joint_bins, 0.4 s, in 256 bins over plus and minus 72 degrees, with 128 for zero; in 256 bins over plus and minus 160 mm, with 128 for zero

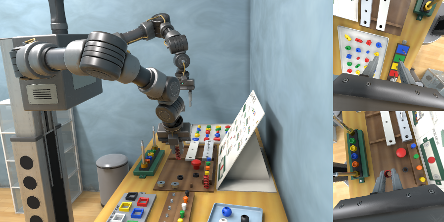R joints 96 34 -121 102 -34 10 -111, 519 -136 104, 0 50 -87, 100 0 0, 17. L joints 114 35 -125 112 -64 10 -107, 493 278 182, 0 0 -100, -100 0 0, 54. Torso joints 729. Base. Camera 687 -1191 502, -18 96 -23, 98 17 -6

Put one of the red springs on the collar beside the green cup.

130 115 137 146 123 111 154 0 128 128 128 128 128 128 128 124 128 128 128 128
